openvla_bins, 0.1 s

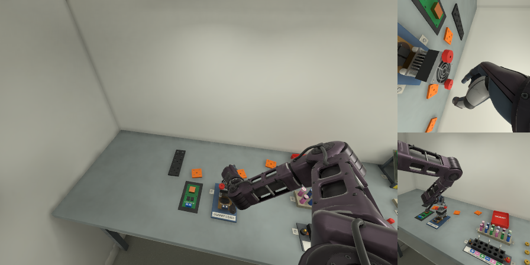R 157 185 730, 56 11 82, -70 -47 54, 23, tips 13 14 104, 13 63 106, 5 36 62, -9 34 56, -18 33 50. Base. Camera 758, 0 -75 -66

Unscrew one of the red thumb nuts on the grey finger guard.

128 133 133 130 127 125 66 128 124 129 128 133 129 128 129 128 129 128 128 128 127 128 128 128 128
